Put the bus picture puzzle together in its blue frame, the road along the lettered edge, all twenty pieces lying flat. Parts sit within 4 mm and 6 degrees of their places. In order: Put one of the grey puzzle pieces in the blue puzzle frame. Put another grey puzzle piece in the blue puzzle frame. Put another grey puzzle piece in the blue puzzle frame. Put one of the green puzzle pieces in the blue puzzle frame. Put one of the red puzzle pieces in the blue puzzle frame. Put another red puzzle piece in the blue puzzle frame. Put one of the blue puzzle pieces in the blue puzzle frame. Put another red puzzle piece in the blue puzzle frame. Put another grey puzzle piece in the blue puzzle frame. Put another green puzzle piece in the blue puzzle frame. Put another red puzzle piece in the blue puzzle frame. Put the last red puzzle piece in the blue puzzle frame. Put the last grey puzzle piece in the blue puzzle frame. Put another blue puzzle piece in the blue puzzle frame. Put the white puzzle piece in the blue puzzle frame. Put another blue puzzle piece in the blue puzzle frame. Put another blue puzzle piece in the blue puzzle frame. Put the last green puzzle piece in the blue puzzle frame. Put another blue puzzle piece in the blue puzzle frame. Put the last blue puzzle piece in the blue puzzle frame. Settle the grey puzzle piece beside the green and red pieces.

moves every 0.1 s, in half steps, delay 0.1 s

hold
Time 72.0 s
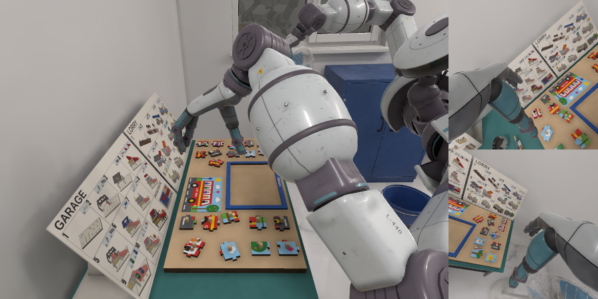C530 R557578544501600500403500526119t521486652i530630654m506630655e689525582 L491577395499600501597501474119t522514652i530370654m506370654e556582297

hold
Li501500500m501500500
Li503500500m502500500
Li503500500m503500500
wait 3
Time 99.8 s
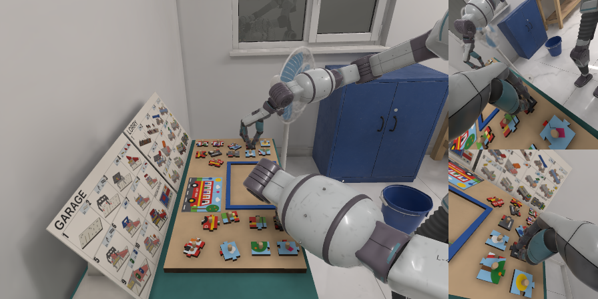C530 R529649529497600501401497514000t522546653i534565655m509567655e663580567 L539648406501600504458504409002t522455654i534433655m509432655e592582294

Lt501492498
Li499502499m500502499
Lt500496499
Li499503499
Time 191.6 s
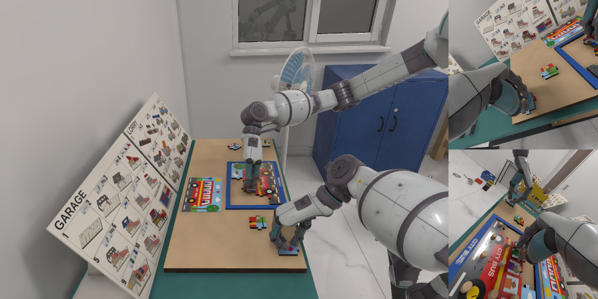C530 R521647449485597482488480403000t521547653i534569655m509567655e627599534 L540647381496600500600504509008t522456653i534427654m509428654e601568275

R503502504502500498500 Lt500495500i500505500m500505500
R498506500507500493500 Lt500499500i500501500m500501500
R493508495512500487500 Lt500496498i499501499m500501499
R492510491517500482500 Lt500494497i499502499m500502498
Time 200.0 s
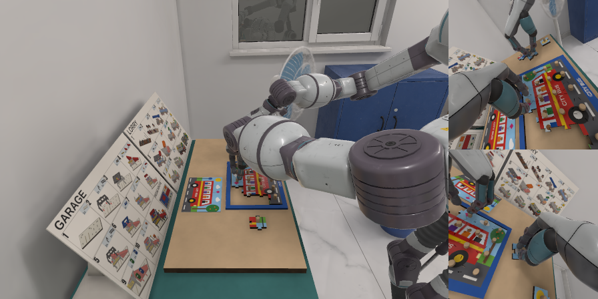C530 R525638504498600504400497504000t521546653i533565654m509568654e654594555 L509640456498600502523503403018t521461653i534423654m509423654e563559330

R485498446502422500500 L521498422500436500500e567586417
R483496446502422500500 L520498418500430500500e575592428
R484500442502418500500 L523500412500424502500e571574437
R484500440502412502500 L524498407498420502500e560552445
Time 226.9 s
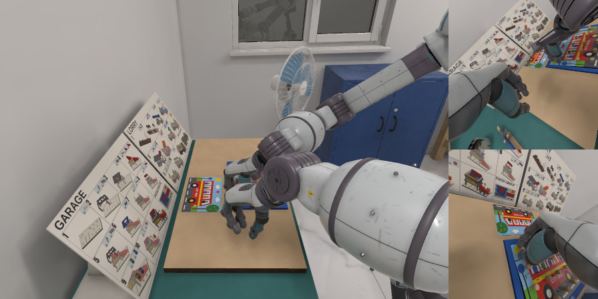C530 R508650433498600503423496564001t522546653i534570655m509564653e607603500 L509624373499600501577501437018t521461654i534423655m509423654e602553268

hold
R502500500t500501500i500499500
Rt500499500i500501500
R502502502m500501500
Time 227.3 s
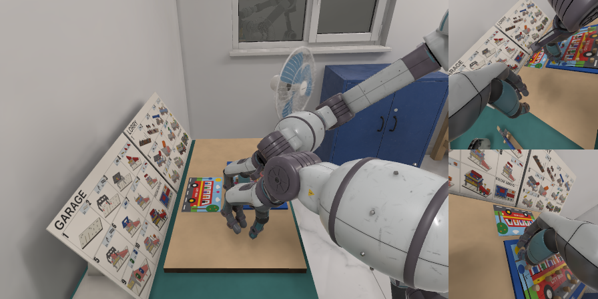C530 R508649433498600503423496564001t521546653i534570655m509564653e607603500 L509624373499600501577501437018t521461654i534423655m509423654e602553268

Rt500499500i500501500e499494504
Rt500498500i500501500m500502500
Rt500496500i500503500m500504500
R500500500t500494500i500507499m500511500
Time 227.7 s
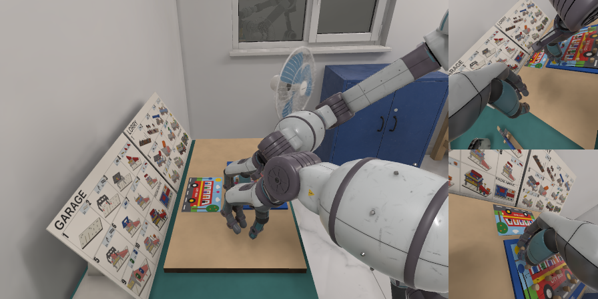C530 R508649433498600503423496564004t521544653i534572655m509565653e607602501 L509624373499600501577501437018t521461654i534423655m509423654e602553268

R498494500t500496500m500513500
R498482500i500503500m500509501
R502474502m500502501
R506466507
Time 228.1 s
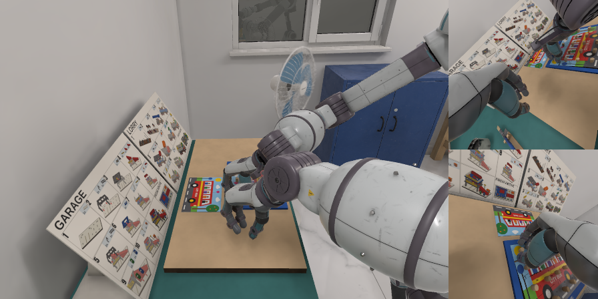C530 R508648433498600503423496564018t521539653i534578654m509578653e606602501 L509624373499600501577501437018t521461654i534423655m509423654e602553268

R514462520500502500500i500499500
R530470547500506500500e517496545
R550484575500510498500e536502568
R563496597498514498500e555508581 L500500502
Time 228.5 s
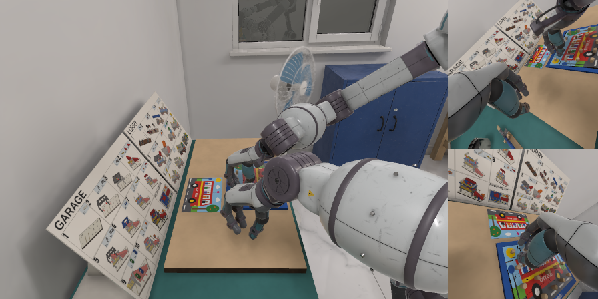C530 R512641438497600503424496565017t521539653i534577654m509577654e608601506 L509624373499600501577501437018t521461654i534423655m509423654e602553268

R570500604498514500500e564508585
R573502608500514500500e571504586
R573504608502514498500e572500583
R571504606500516498500e576494580
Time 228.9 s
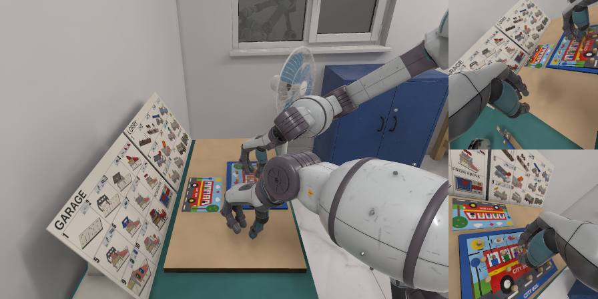C530 R526640459497600502431496572017t521539653i534577654m509577654e621602524 L510624373499600501577501437018t521461654i534423655m509423654e602553268

R568510602500516498500e577490576
R556514586500512498500e565490560
R541516563502508498500e550494543
R523514534e527498521
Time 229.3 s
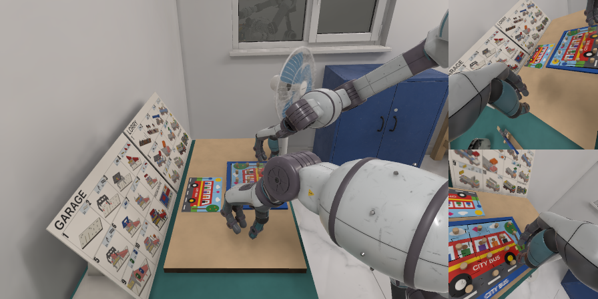C530 R540642480497600502439497579017t521539653i534577654m509577654e637600540 L509624373499600501577501437018t521461654i534423655m509423654e602553268

R506510511e510500508
R500506500
hold
hold
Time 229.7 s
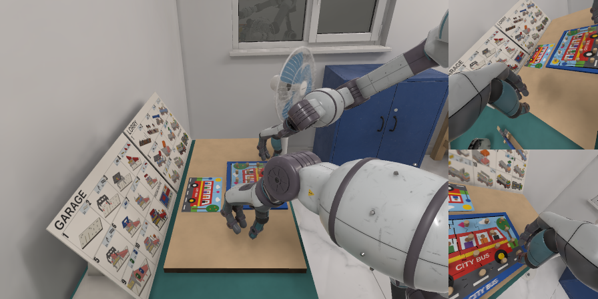C530 R543644484498600503440497580017t521539653i534577654m509577654e641600543 L509624373499600501577501437018t521461654i534423655m509423654e602553268

hold
hold
R500500500
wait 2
R500506500
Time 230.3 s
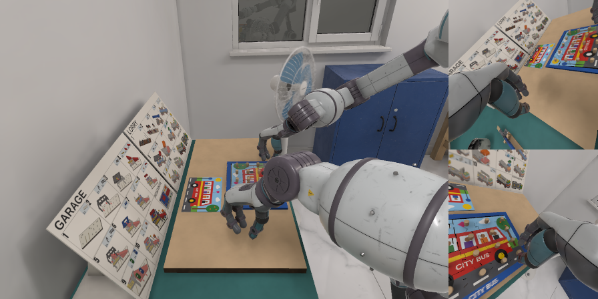C530 R543644484498600503440496580017t521539653i534577654m509577654e641600543 L509624373499600501577501437018t521461654i534423655m509423654e602553268

R500514500t500501500i500499500m500499500
R500520500t500504500i500496500m500496500
R500522500i500496500
R500520500t500504500i500496500m500496500
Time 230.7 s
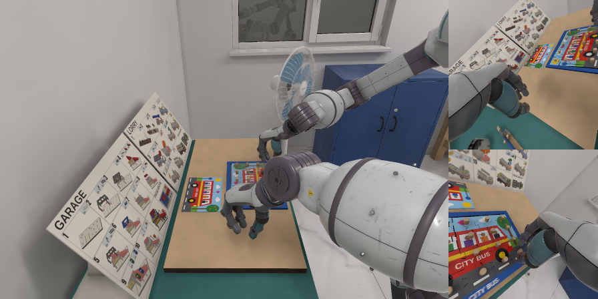C530 R543647484498600503440497580015t521540653i534576654m509576654e641601542 L509624373499600501577501437018t521461654i534423655m509423654e602553268

R500514500t500503500i500495500m500496500
Rt500503500m500496500
Rt500503500i500495500m500495500
Rt500504500i500495500m500495500
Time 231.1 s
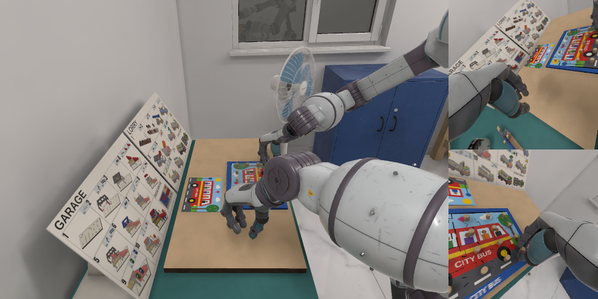C530 R543650484498600503440497580005t522545653i534570655m509570654e642602542 L509624373499600501577501437018t521461654i534423655m509423654e602553268

Rt499500500i499500500m500500499
R498502498t500503499i499499499m500499499
R495502497t500505498
R495500497t501506498i499497499m500497499
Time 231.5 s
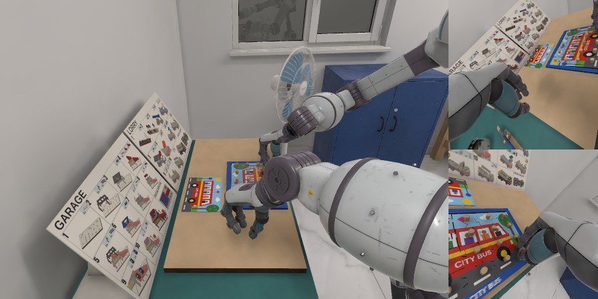C530 R543650484498600503440497580002t521546653i534568655m509568654e642602542 L509624373499600501577501437018t521461654i534423655m509423654e602553268

R495500497
R497500496
Ri500497499
R502500502t500502499i500500499m500500499
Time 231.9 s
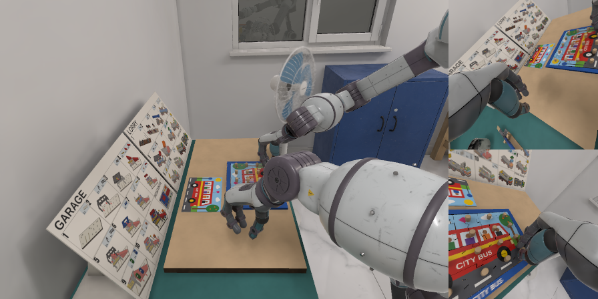C530 R542650483498600503440497580001t521547653i533568655m509568654e641602541 L509624373499600501577501437018t521461654i534423655m509423654e602553268

R505500505t500496500i500505500m500505500
Rt500493501i500508501m500508501
Rt500492501i500508501m500508501
Rt500495500i500505500
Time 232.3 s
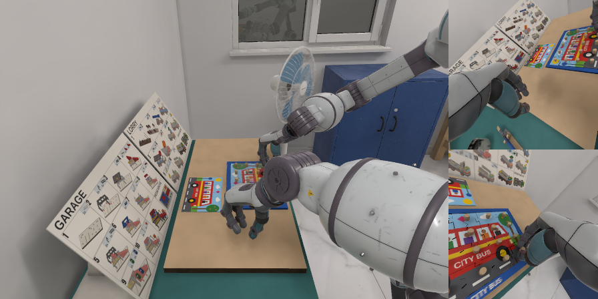C530 R543650484498600503440496580009t521543653i534573655m509573654e642602541 L509624373499600501577501437018t521461654i534423655m509423654e602553268

R500498500t500498500i500502500
R500496500
R500494500
R500486502i500499500
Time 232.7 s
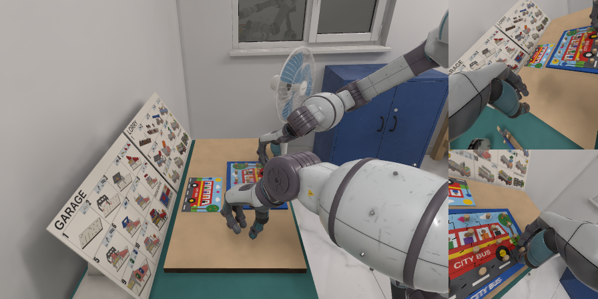C530 R543649484498600503440497580018t521539653i534578655m509577655e642602541 L509624373499600501577501437018t521461654i534423655m509423654e602553268

R500476502
R498462509498496500500e495478517
R496454521498488500500
R492454551500474498500
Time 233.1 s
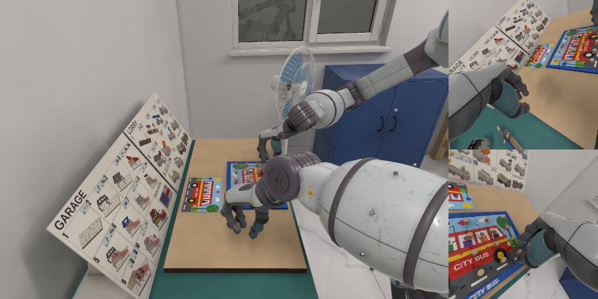C530 R543644485498600503439497579018t521539653i534577655m509577655e641600543 L509624373499600501577501437018t521461654i534423655m509423654e602553268

R488466580499458496500
R482466602498448498500e567412597
R482464612496442499500e575400597
R482464614496440499500e575398587
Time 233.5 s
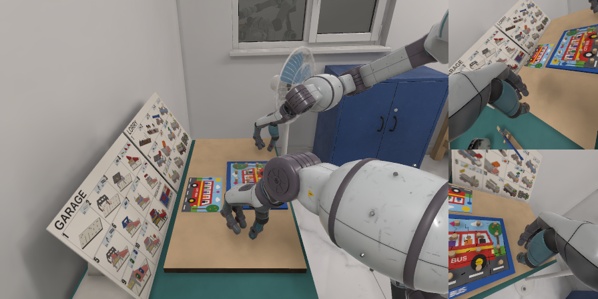C530 R540636499499600502420498560018t521539653i534577655m509577655e649587558 L509624373499600501577501437018t521461654i534423655m509423654e602553268

R482466610496442499500e567406570
R484466591496452501500
R487470568496464501500
R493480536498480500500
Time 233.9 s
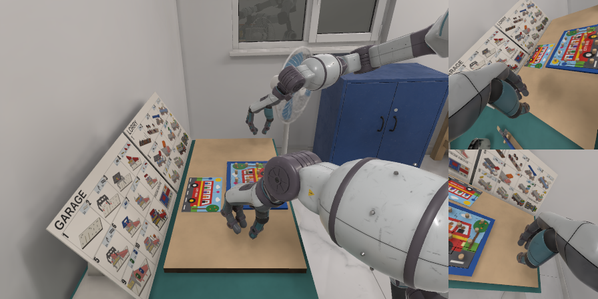C530 R537629521500600501403500524018t521539653i534577655m509577655e662568572 L509624373499600501577501437018t521461654i534423655m509423654e602553268

R497486515
hold
hold
hold
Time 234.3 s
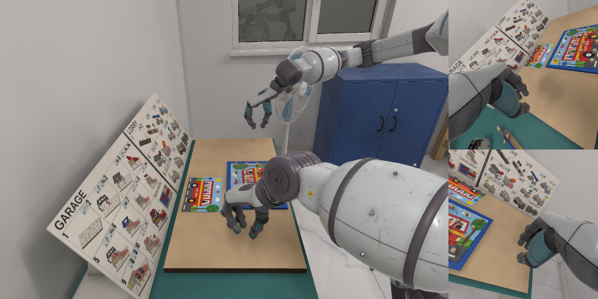C530 R536626526500600500401500515018t521539653i534577655m509577655e665564574 L509624373499600501577501437018t521461654i534423655m509423654e602553268

hold
hold
hold
hold
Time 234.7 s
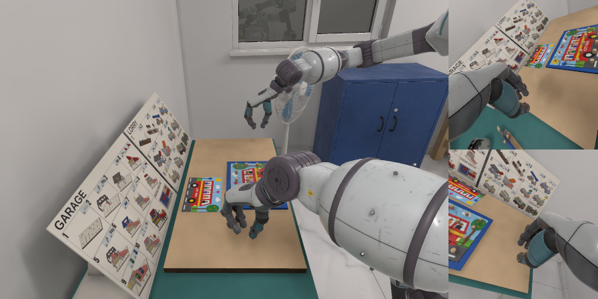C530 R536626526500600500401500515018t521539653i534577655m509577655e665564574 L509624373499600501577501437018t521461654i534423655m509423654e602553268

hold
hold
hold
hold
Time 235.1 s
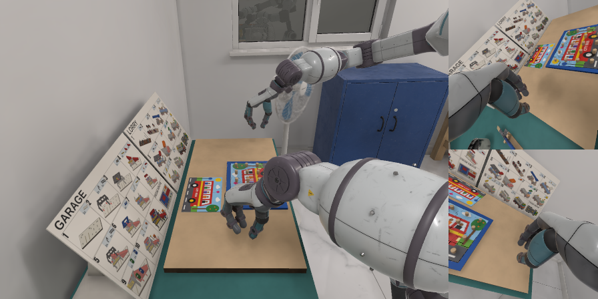C530 R536626526500600500401500515018t521539653i534577655m509577655e665564574 L509624373499600501577501437018t521461654i534423655m509423654e602553268

done
